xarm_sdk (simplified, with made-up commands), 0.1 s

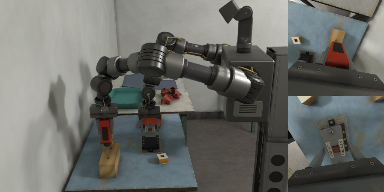R 494 13 90, 0 0 -100, 99 15 0, 74. L 642 278 203, 0 0 -100, 99 16 0, 42. Base. Camera 258 1355 749, 18 -93 -33, -98 -17 -5
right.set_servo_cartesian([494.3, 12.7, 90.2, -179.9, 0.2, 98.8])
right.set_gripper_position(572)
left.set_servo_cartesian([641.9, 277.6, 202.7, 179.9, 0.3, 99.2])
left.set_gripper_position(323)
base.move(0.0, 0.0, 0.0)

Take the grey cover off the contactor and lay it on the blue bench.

right.set_servo_cartesian([494.5, 12.9, 90.0, -179.9, 0.2, 98.8])
right.set_gripper_position(263)
left.set_servo_cartesian([641.1, 277.4, 203.5, 179.9, 0.4, 99.2])
left.set_gripper_position(246)
base.move(0.1, 0.0, 0.0)
